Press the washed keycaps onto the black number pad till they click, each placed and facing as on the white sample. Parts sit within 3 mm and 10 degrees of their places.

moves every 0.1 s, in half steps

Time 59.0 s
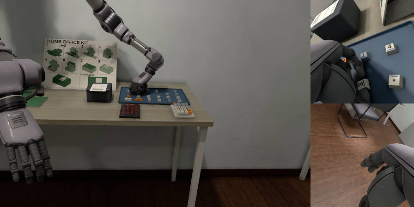C522 R432591368500600500570500429096t515488623i526605624m505606625r484606622l460602603e361530444 L484613564500600500587500549011t516472608i523435610m505456574r489460566l473463559e442518577

Lt500499500i500501500
L500498500t500496500i500505500
L500496500500502500500
Lt500496500i500505500
Li500505500
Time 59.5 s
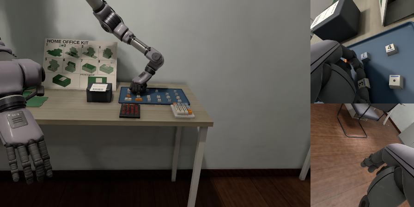C522 R432591368500600500570500429096t515488623i526605624m505606625r484606622l460602603e361530444 L484613564500600500587500548005t516468608i522441610m505456574r489460566l473463559e442518578

L500498500i500505500
Lt500501499i500501499r500500499
Lm500500498r500500498l500500499
Lt500497499i500502499m500500497r500500497l500499498
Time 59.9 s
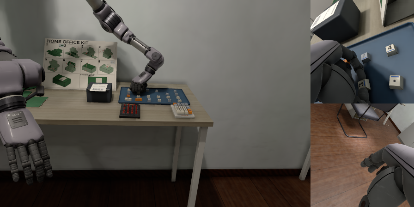C522 R432591368500600500570500429096t515488623i526605624m505606625r484606622l460602603e361530444 L484613564500600500587500548005t516469608i522442609m505456573r489460565l473463559e442518578

Lt500497500
Lm500500498
Lr500500499l500500499
hold
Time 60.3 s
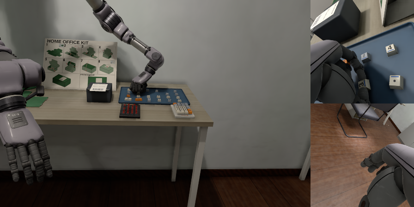C522 R432591368500600500570500429096t515488623i526605624m505606625r484606622l460602603e361530444 L484613564500600500587500548004t515468609i522442610m505456571r489460563l473462557e442518578

L500498500
L501482498
L500460492
L495448462500504500500
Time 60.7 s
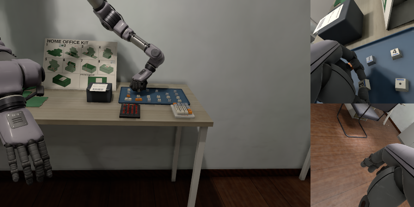C522 R432591368500600500570500429096t515488623i526605624m505606625r484606622l460602603e361530444 L484607563500600501588499548004t515468609i522442610m505456571r489460563l473462556e442515582

L486448427498510500500
L483468395499514502500
L481486381499514502500
L480500377498514500500
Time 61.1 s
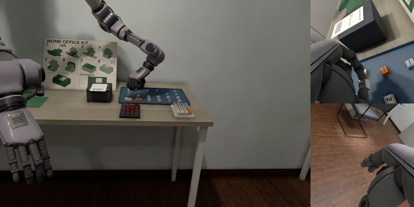C522 R432591368500600500570500429096t515488623i526605624m505606625r484606622l460602603e361530444 L480602541500600500592500540004t515468609i522442610m505456571r489460563l473462556e439518580

L480500375500516500500
L481500381500514500500
L482500385500514500500
L484500401500512500500
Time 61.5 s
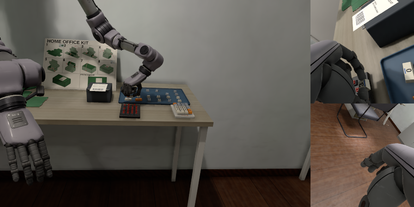C522 R432591368500600500570500429096t515488623i526605624m505606625r484606622l460602603e361530444 L477602517500600500595500530004t515468609i522442610m505456571r489460563l473462556e435530561

L485502415500510500500
L492508442500508500500
L494514468
L497512488
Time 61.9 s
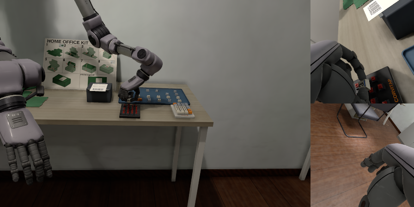C522 R432591368500600500570500429096t515488623i526605624m505606625r484606622l460602603e361530444 L475604507500600500597500526004t515468609i522442610m505456571r489460563l473462556e434534548

hold
hold
hold
L502508500502502500500
L502514500
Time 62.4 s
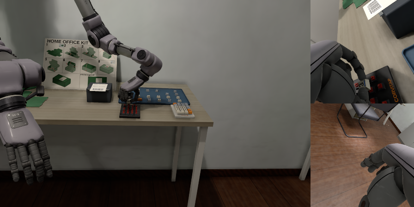C522 R432591368500600500570500429096t515488623i526605624m505606625r484606622l460602603e361530444 L475604507500600500597500525004t515468609i522442610m505456571r489460563l473462556e433534546

L501516498
L500512502
L500510502
L500508500
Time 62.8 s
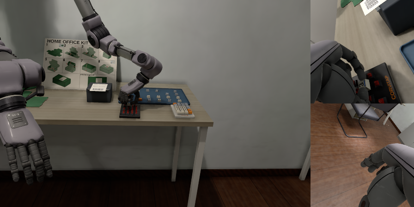C522 R432591368500600500570500429096t515488623i526605624m505606625r484606622l460602603e361530444 L475607507500600501597500525004t515468609i522442610m505456571r489460563l473462556e434534544

hold
hold
hold
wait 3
L500502500t501499500
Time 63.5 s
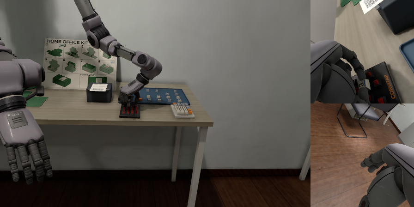C522 R432591368500600500570500429096t515488623i526605624m505606625r484606622l460602603e361530444 L475608506500600500597500525004t515468609i522442610m505456571r489460563l473462556e434534544

Li500501500
L500502500t500501500i500499500
hold
Lt499502500i500499500
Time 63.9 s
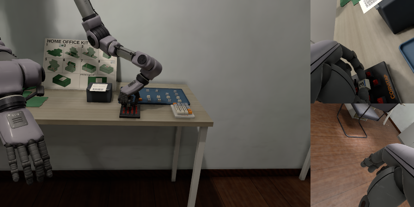C522 R432591368500600500570500429096t515488623i526605624m505606625r484606622l460602603e361530444 L475608507500600500597500525005t515469609i522441610m505456571r489460563l473462556e434534544

Lt500502500i500499500
Lt500503500i500497500
L500492500t500504500
L500486500
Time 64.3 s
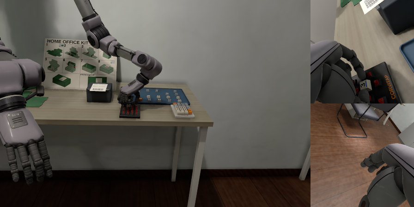C522 R432591368500600500570500429096t515488623i526605624m505606625r484606622l460602603e361530444 L475607506500600500597500525010t515472608i522438610m505456571r489460563l473462556e434534544

L500488500t500501500i500499500m500500501r500500501
Lt500498500i500499499m500500502r500500502l500500502
Lt500497500m500500503r500500502
Lr500500502l500500502
